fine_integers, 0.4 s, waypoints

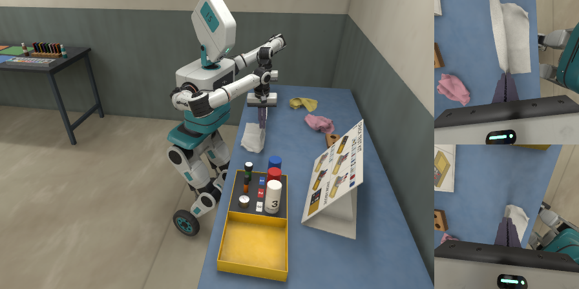R 426 -113 162, 3 13 -99, -93 -36 -7, 2. L 335 124 162, 11 -7 -99, -93 -36 -8, 2. Base. Camera 886 -1249 888, -44 70 -57, 85 53 -1
42622,-11341,16217,-24916,17024,716,229,33527,12359,16175,-25760,17773,-2037,246,0,0,0

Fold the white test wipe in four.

46004,-10053,12325,-24943,17053,596,424,36937,13653,12358,-25783,17758,-2000,560,-1,-4,0
